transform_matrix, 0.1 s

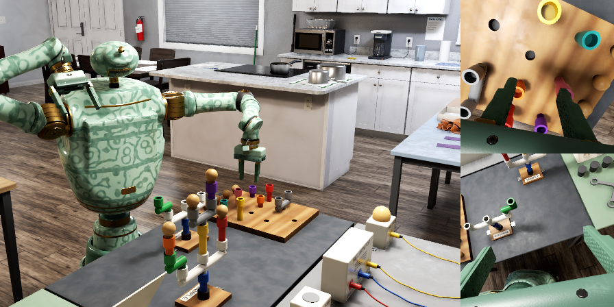R 291 -203 459, 60 14 -78, 23 -97 0, 110. L 397 385 138, 0 -2 -100, -88 -47 0, 50. Base. Camera 1771 -721 781, -77 57 -30, 59 81 1
right matrix: 0.764 0.227 0.604 0.291 0.175 -0.974 0.145 -0.203 0.621 -0.005 -0.784 0.459; gripper: 0.110
left matrix: 0.474 -0.881 0.005 0.397 -0.881 -0.474 -0.018 0.385 0.018 0.004 -1.000 0.138; gripper: 0.050
base: 0.000 0.000 0.000

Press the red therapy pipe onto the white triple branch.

right matrix: 0.764 0.227 0.604 0.291 0.175 -0.974 0.144 -0.204 0.621 -0.004 -0.784 0.459
left matrix: 0.488 -0.873 0.002 0.385 -0.873 -0.488 -0.007 0.438 0.007 0.002 -1.000 0.130
